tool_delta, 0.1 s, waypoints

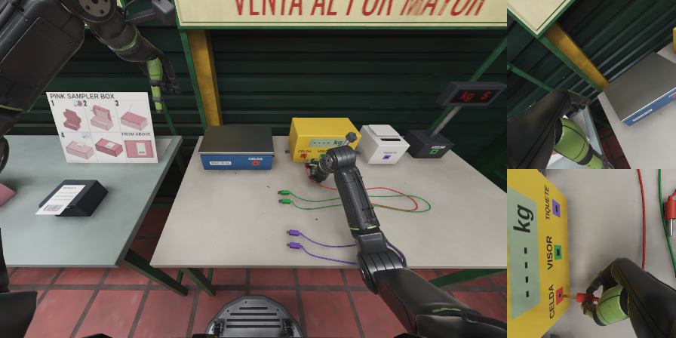R 229 493 509, -48 47 74, 61 78 -10, 3, tips 15 34 124, 16 60 125, 7 45 64, -10 42 57, -21 42 52. L -222 184 441, 0 100 0, 0 0 -100, 96, tips 15 12 123, 21 -106 124, 4 -106 125, -13 -107 122, -28 -104 102. Base. Camera 1342, 0 71 70, 100 0 0

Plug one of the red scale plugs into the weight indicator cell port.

R503499503500501500497t501507498i501493498m500499499r500500500l500500499 L501500500500500500500 B500501500
